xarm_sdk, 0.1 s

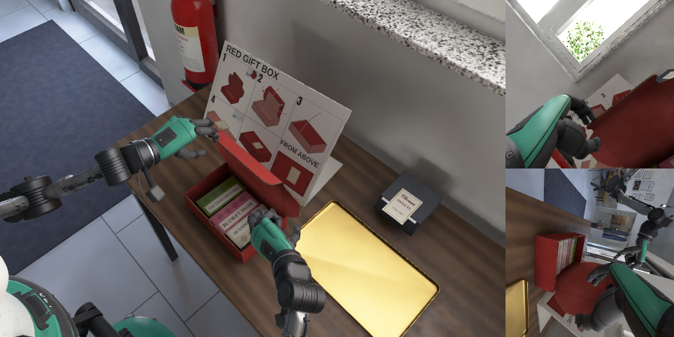R 533 -195 169, 84 22 -50, -25 97 0, 63, tips 15 8 125, 24 86 125, 6 86 126, -10 40 66, -21 39 59. L 557 36 250, 63 -8 -77, -76 16 -63, 30, tips 15 -22 124, 23 -67 123, 5 -67 123, -9 -40 66, -21 -39 59. Base. Camera 219 -409 925, 42 39 -82, 64 -77 -3
right.set_servo_cartesian([532.9, -194.8, 169.5, 179.5, 60.0, -166.0])
right.set_gripper_position(558)
right.move_thumb(15.4, 8.1, 124.5)
right.move_index(23.9, 86.1, 125.4)
right.move_middle(6.2, 86.1, 125.7)
right.move_ring(-9.9, 40.2, 65.9)
right.move_little(-21.1, 38.8, 59.5)
left.set_servo_cartesian([556.7, 36.1, 249.7, -140.8, 2.2, -100.3])
left.set_gripper_position(264)
left.move_thumb(14.8, -21.8, 124.3)
left.move_index(23.0, -66.7, 123.4)
left.move_middle(5.4, -66.6, 122.7)
left.move_ring(-9.5, -40.0, 65.7)
left.move_little(-21.0, -38.8, 59.4)
base.move(0.0, 0.0, 0.0)

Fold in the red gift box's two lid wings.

right.set_servo_cartesian([532.5, -194.8, 169.1, 179.5, 60.0, -166.0])
right.set_gripper_position(557)
right.move_thumb(15.4, 7.6, 124.6)
right.move_index(23.8, 85.9, 125.4)
right.move_middle(6.2, 86.0, 125.8)
right.move_ring(-9.9, 39.8, 66.3)
right.move_little(-20.8, 38.8, 59.5)
left.set_servo_cartesian([558.2, 50.7, 257.1, -139.1, 7.9, -106.8])
left.set_gripper_position(330)
left.move_thumb(14.9, -21.0, 124.3)
left.move_index(24.0, -73.0, 124.9)
left.move_middle(6.5, -72.8, 124.8)
left.move_ring(-9.5, -40.2, 65.6)
left.move_little(-20.7, -38.6, 59.5)
base.move(-0.1, 0.0, 0.0)
